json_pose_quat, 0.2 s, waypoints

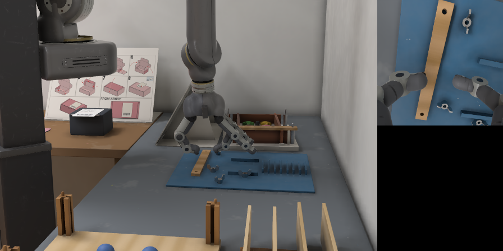R 382 -153 41, 11 7 -99, 84 -55 5, 36, tips 0 -31 158, 30 123 158, 0 29 160, -30 122 159. Base. Camera -451 -1319 453, 54 81 -23, 83 -55 -1
{"arm": {"position": [0.382, -0.153, 0.041], "rotation": [0.006, -0.876, -0.477, -0.068], "gripper": 0.036, "thumb": [0.000, -0.031, 0.158], "index": [0.030, 0.123, 0.158], "middle": [0.000, 0.029, 0.160], "ring": [-0.030, 0.122, 0.159]}, "base": [0.000, 0.000, 0.000]}

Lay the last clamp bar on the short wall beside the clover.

{"arm": {"position": [0.398, -0.116, 0.040], "rotation": [0.019, -0.914, -0.397, -0.086], "thumb": [0.000, -0.030, 0.158], "index": [0.030, 0.125, 0.156], "middle": [0.000, 0.028, 0.160], "ring": [-0.030, 0.125, 0.156]}}
